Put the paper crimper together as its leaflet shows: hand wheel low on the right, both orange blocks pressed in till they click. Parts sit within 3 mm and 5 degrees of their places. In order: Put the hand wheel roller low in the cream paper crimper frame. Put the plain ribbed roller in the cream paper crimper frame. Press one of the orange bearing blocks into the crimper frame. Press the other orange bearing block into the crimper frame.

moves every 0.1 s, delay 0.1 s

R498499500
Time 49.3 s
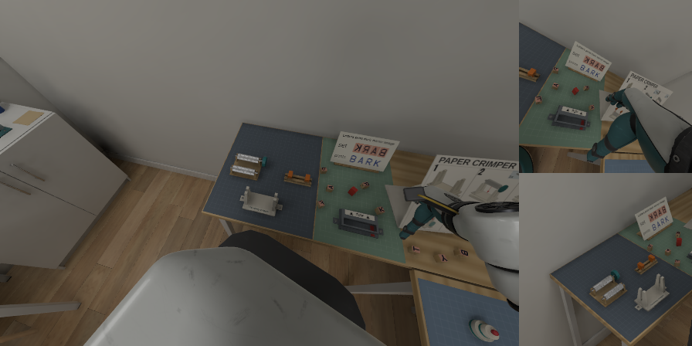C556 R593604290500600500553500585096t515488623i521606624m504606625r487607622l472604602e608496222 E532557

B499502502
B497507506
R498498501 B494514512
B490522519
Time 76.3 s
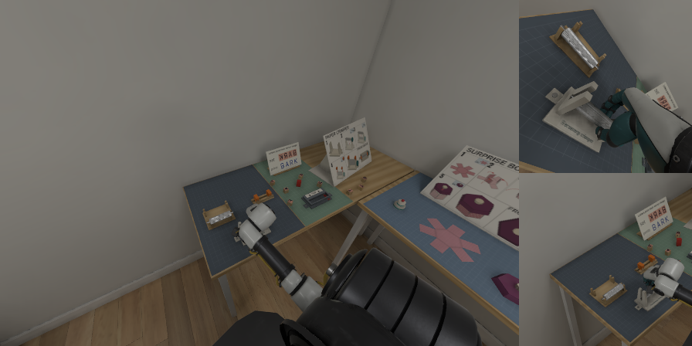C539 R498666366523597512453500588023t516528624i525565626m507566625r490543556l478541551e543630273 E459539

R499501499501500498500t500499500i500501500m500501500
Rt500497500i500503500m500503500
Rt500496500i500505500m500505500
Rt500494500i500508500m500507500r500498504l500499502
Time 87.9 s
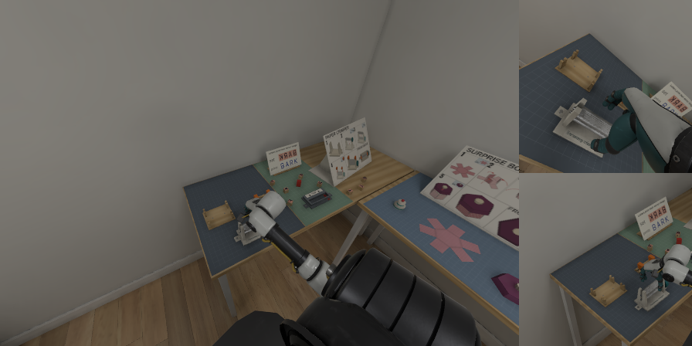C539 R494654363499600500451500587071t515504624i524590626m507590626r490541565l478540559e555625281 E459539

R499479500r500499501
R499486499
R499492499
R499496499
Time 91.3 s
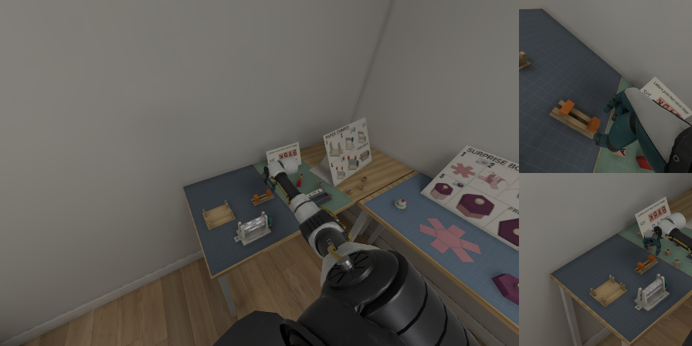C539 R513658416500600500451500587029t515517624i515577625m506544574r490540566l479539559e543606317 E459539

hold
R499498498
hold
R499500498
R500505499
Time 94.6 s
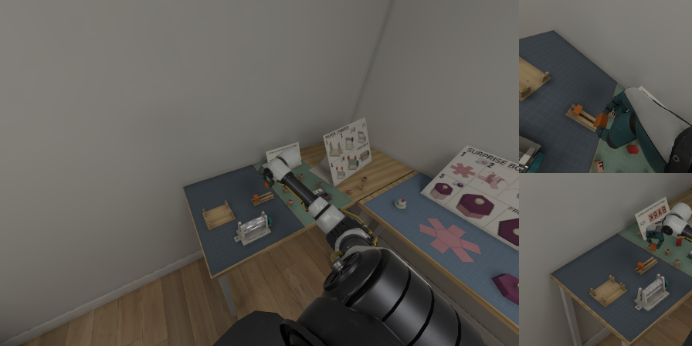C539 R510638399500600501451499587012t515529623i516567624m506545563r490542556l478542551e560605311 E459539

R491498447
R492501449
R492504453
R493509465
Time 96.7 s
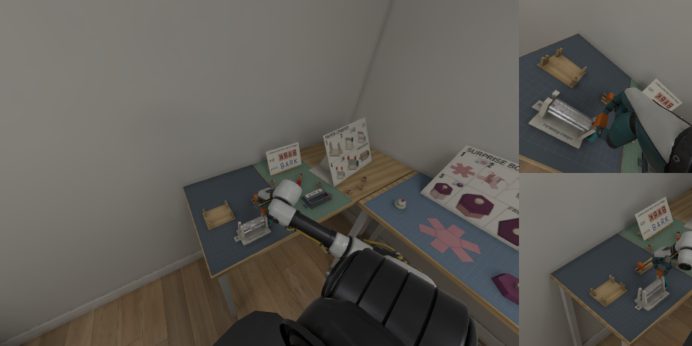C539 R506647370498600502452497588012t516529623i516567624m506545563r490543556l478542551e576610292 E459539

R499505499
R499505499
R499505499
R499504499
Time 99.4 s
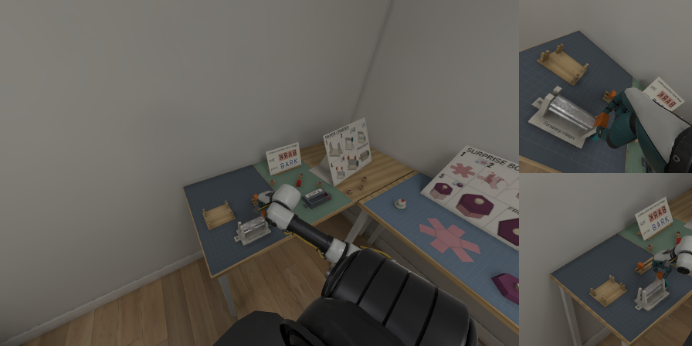C539 R506651369498600502452497588012t515530623i516567624m506545563r490543556l478542551e574613289 E459539

R499498499t500499500i499501500
R499499498t499497500i498503500
Rt500497500i500504500
Ri500502500
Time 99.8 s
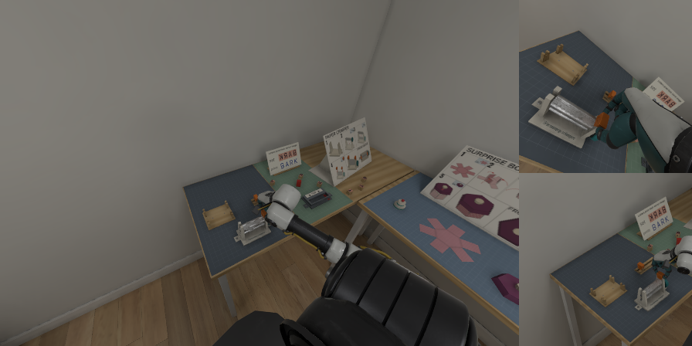C539 R506651369498600503452497588016t515527623i516571625m506545563r490543556l478542551e574613289 E459539

R499498500t500490500i500506500m500500502r500499501l500499501
R499491500i500506500m500499506r500500503
R498483503t500493501i500503501r500499504l501498505
R496475513i499501501m500500506r500498507l501499503
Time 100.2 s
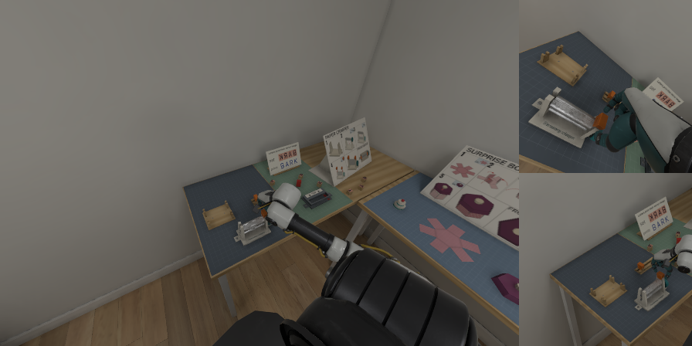C539 R506649369498600502452497588028t515518624i516577625m506544567r490542558l478541552e575612290 E459539

R492472526m500500506l501499506
R489481540r500499504
R486495549499499499500m500500503r500500502l500499504
R484504552r500500502
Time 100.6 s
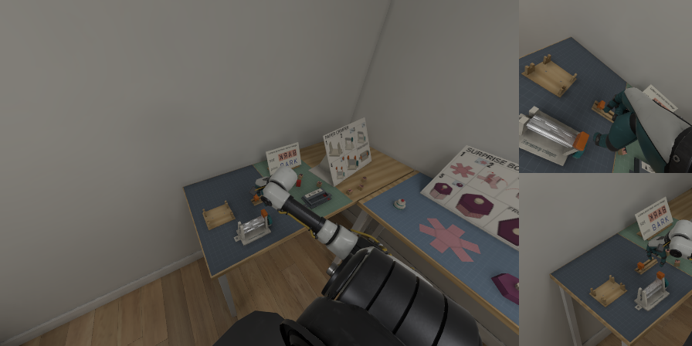C539 R503641383499600502452498588029t515516625i515577626m506544573r490540564l479540558e568611299 E459539

R484508551
R486518544500499499500
R489528535
R494532520
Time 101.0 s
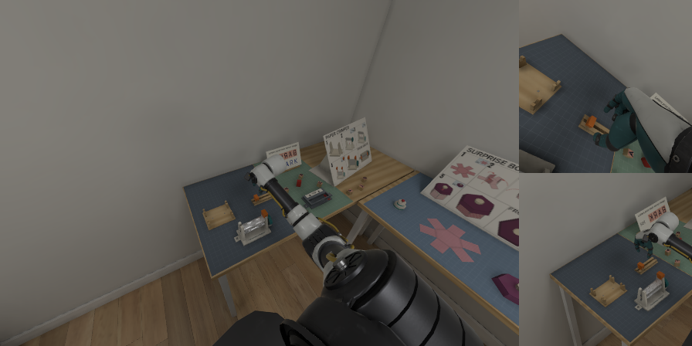C539 R497647403500600500451500587029t515517625i515577626m506544574r490540566l478539559e545613309 E459539

R498529508
R500520501501500500500
R500510499
hold
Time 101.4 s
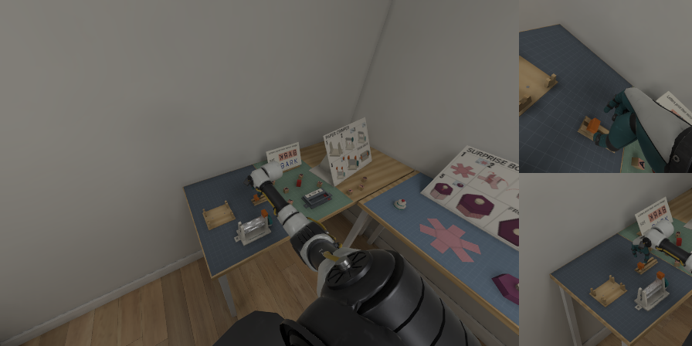C539 R496658407500600500450500587029t515517625i515577626m506544574r490540566l478539559e536612311 E459539

R500500498
hold
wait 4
R501498498
hold
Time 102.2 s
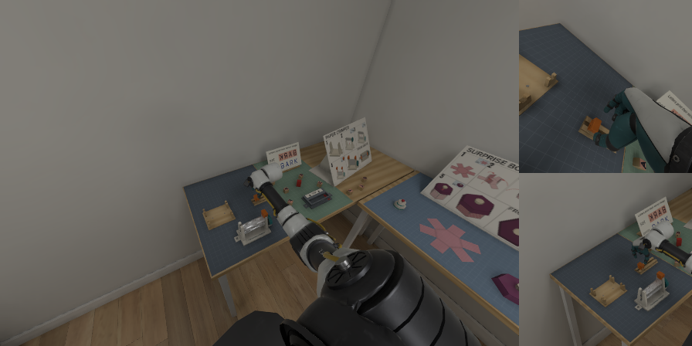C539 R496659407500600500450500587029t515517625i515577626m506544574r490540566l478539559e536613311 E459539

hold
hold
R502502499500501499500
R503507499500502499500
R501512499
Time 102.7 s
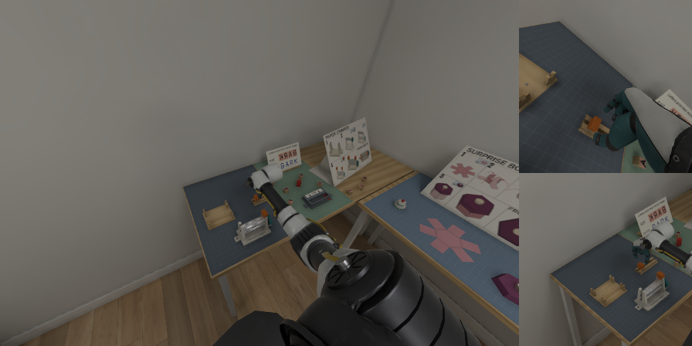C539 R497660407501600500451500587029t515517625i515577626m506544574r490540566l478539559e536613311 E459539

R500514499t500501500i500498500
R500512499t500510498i501489498m500500499r500500499l501500499
R500508499t500504500i500496500m500500501r500500501l501500500
R500503499t500513498i501487498m500500499r500500499l501500499
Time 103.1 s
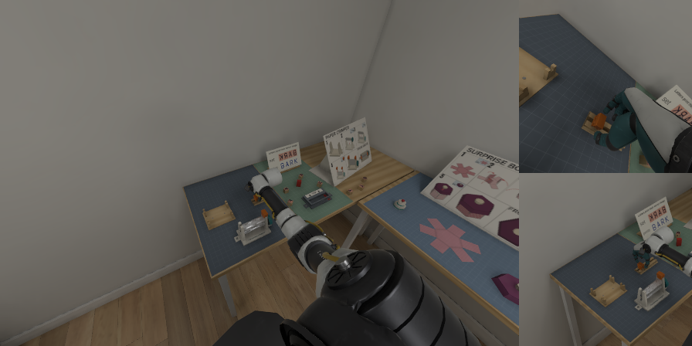C539 R497666407500600500452500588021t515521624i515571625m506544573r490540566l479539559e535613310 E459539

R500500498t500498501i500503501m500500501r500500501l500500501
hold
Rt500504499i500495499
Rt502524493i503475492m500500498r500500497l500501498
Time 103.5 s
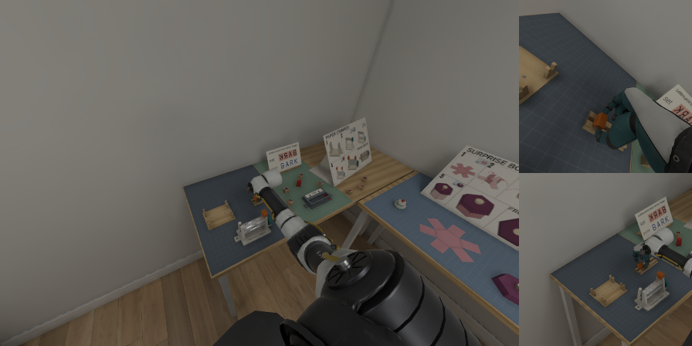C539 R497667407500600500452500588021t515522624i516572626m506544574r490540566l479539560e534613310 E459539

Rt504539485i506461483m500500497l501500497
Rt501508499i501493499m500500499r500500499l501500500
Rt502523492i503478492m500500499r500500499l500500499
Rt504538483i506464482m500500497r500500497l500500498
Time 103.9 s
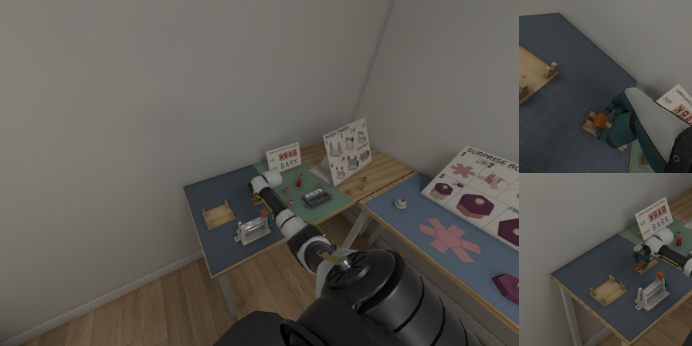C539 R497667407500600500452500588014t515527624i516567625m506543572r490540564l479539558e534614310 E459539

Rt505541480i507461479
Rt505542480i507459478m500500497r500500497l501501498
Ri507459478m500500497r500500497l501501498
Rt506541480m500500497l501501498
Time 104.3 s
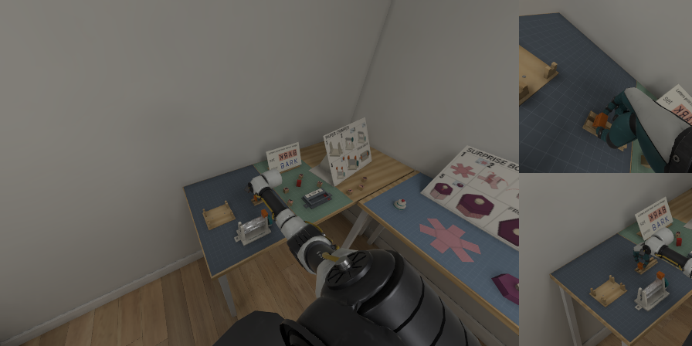C539 R497667407501600500452500588012t515529623i516567625m506544569r490540561l479540555e534614310 E459539

Rm500500497r500501497l500500498
R500497499
R500490499m500500497r500501498l500500498
R500481499
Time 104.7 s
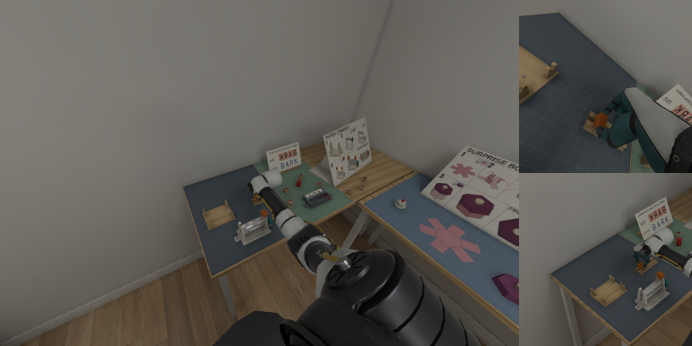C539 R497666407501600500452500588012t515529624i516567625m506544565r490541558l479540553e534613310 E459539

R500468498
R499456497m500501499r499501499l500501499
R498448493
R495450486
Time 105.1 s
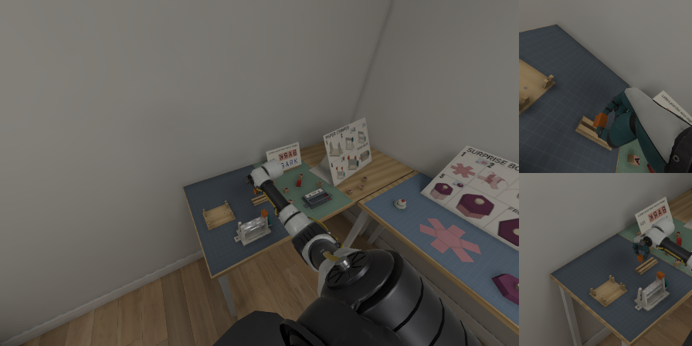C539 R497652407501600501452500588012t515529624i516567625m506544563r490542557l478541551e538612311 E459539

R491462471
R487476457r500501499
R485487448
R484494446
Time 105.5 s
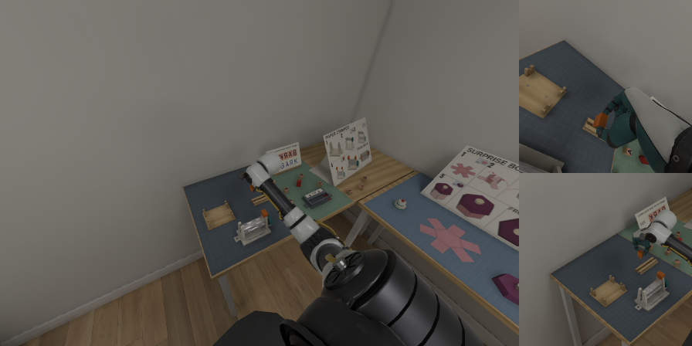C539 R493638393501600501452499588012t515529624i516567625m506545563r490542556l478541551e543614308 E459539

R483498445
R483499445
R484501447
R485503450
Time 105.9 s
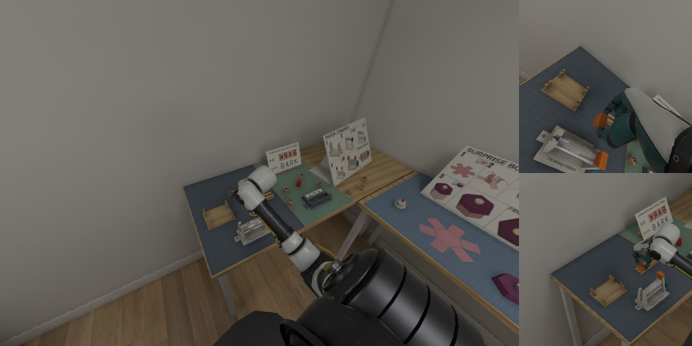C539 R486637371500600501452499588012t515529624i516567625m506545563r490543556l478541551e543623295 E459539

R488508461
R491513472
R495512486
R498508495
